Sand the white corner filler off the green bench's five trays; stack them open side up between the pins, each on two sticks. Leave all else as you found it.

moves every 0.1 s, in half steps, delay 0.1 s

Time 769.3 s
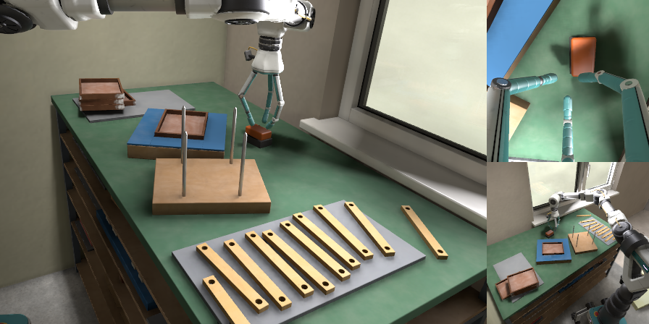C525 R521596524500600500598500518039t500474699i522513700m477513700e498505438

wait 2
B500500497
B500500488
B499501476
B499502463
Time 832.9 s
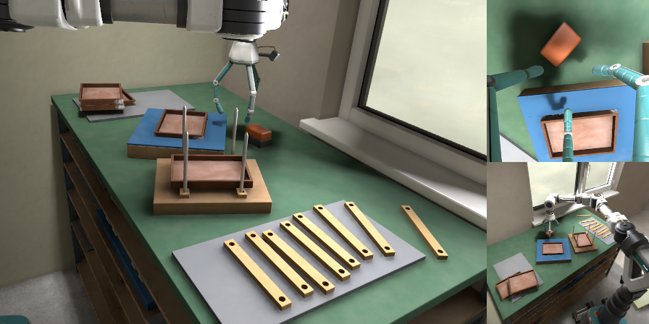C525 R507594533500600501439501421086t500451699i542524699m456525699e498513444

R552510497500528498500
R530506497
R514502497500508498500
hold
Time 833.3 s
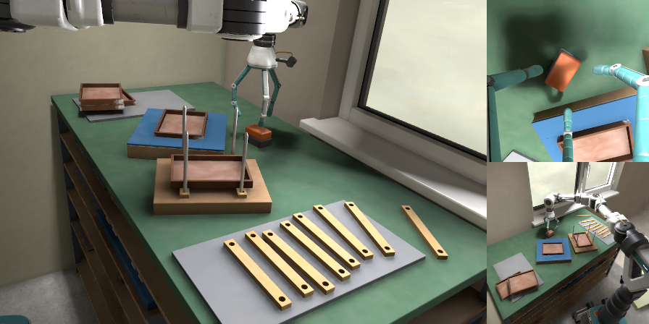C525 R518596533500600500426500433091t500448699i545526699m455526700e498514446

hold
hold
R496510498
R494526499
R494550499
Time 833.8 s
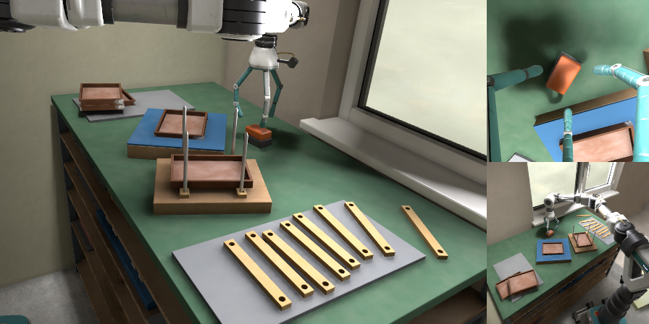C525 R519596533500600500425500434091t500448699i545526699m455526700e497514446

R496566500
R496570498
R498564498
R498550496
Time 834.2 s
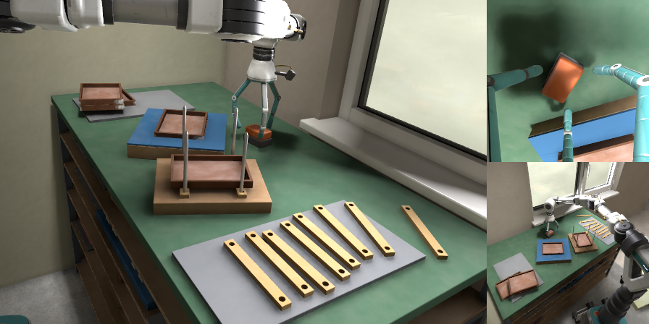C525 R518606534500600500425500434091t500448699i545526699m455526700e497515448

R498536496
hold
hold
R498500498
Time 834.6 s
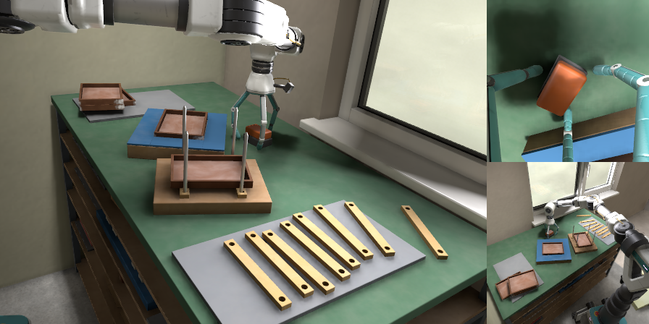C525 R518614534500600500425500434091t500448699i545526699m455526700e497516449

hold
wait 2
Rt500506500i495497500m505497500
Rt500511500i490494500m510494500
Rt500512500i489494500m510494500
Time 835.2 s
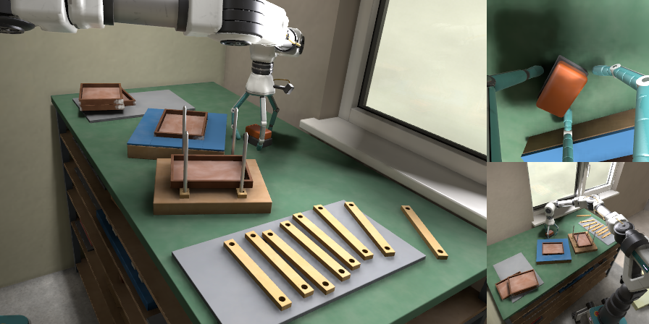C525 R518614534500600500425500434085t500451699i542524699m457525700e497517449

Rt500512500i490494500m510494500
Rt500512500i490494500m510494500
Rt500499500i501500500m510494500
Rm510493500
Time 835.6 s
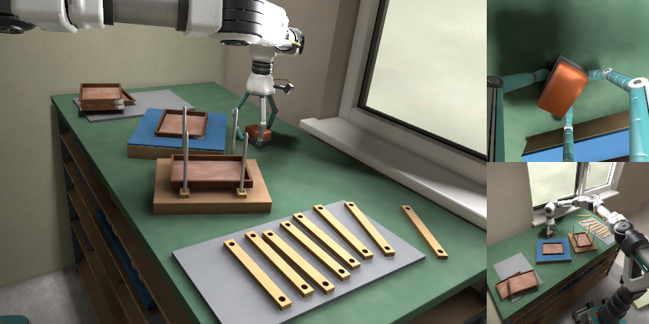C525 R518614534500600500425500434063t500461700i531520700m468520700e497517449

Rm505495500
Rt500517497i484490497m509493497
Rt500530493i469481491m522485492
Rt500538489i462476486m533478486
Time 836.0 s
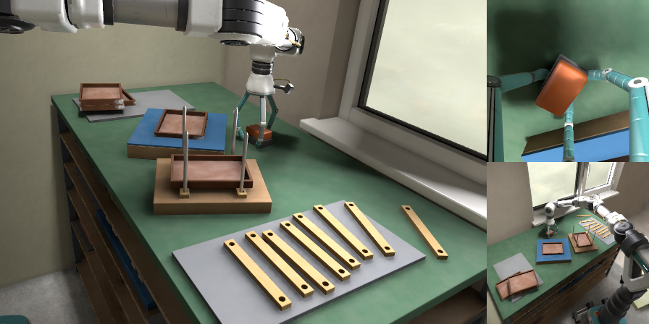C525 R519614534500600500425500434056t500460699i527519699m475518699e497517449

Ri476476490m527475488
Rt500533491i491475494m514474491
Ri498473495m506472493
Rt500534491i498473495m504472494
